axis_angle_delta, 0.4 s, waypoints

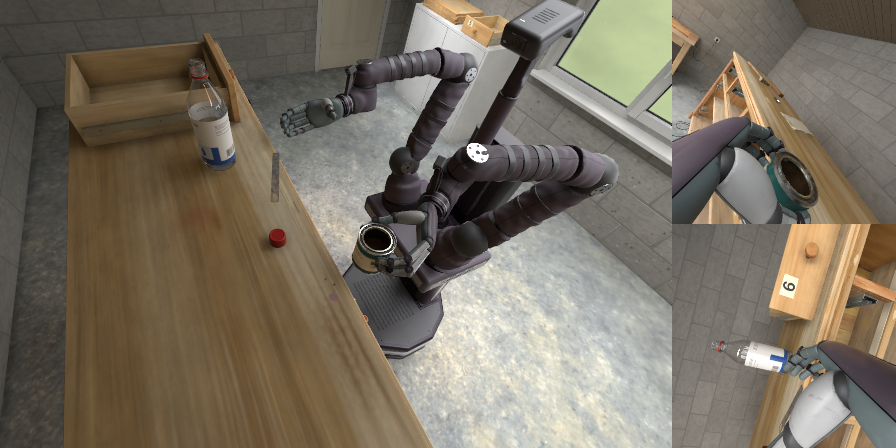R 488 -144 503, 62 75 24, 78 -55 -30, 114, tips 15 -24 137, 21 109 141, 4 110 141, -13 110 136, -28 111 118. L 511 243 482, 97 -15 -18, -15 -99 1, 63, tips 15 -2 140, 20 -79 140, 4 -80 141, -13 -81 136, -27 -76 121. Camera 770 497 973, -34 -52 -79, -90 43 10

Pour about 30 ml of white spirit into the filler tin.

right position: 5.6 1.4 3.1; rotation: -0.59 -0.06 -0.80 10.9; thumb: 0.0 0.0 0.0; index: 0.0 0.0 0.0; ring: 0.0 0.0 0.0
left position: 4.8 -0.4 5.1; rotation: 0.04 -0.09 -0.99 8.3; gripper: 4.8; thumb: 0.0 -2.0 -0.1; index: 0.0 1.1 -0.2; middle: 0.0 0.7 -0.1; ring: 0.0 0.3 0.0; little: 0.0 0.0 0.0
